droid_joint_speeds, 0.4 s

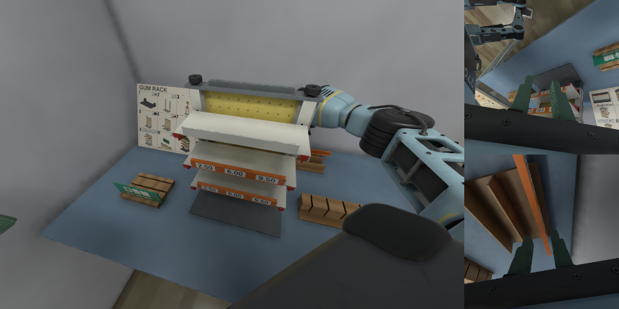R joints 114 50 -91 51 72 -98 -50, 559 -576 79, -27 -32 -91, 78 -63 -1, 28. L joints 120 55 -54 118 -57 98 -16, 387 188 335, -13 -44 -89, 99 -1 -14, 28. Torso joints 337. Base. Head -26 43. Camera 211 -36 522, 65 -32 -69, -44 -90 0

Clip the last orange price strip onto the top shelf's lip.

[-0.14, -0.06, 0.02, -0.12, -0.01, 0.14, -0.01, 0.75, 0.00, 0.00, 0.00, 0.00, 0.00, 0.00, 0.00, 0.75, 0.000, 0.000, 0.000, 0.000, 0.00, 0.00]
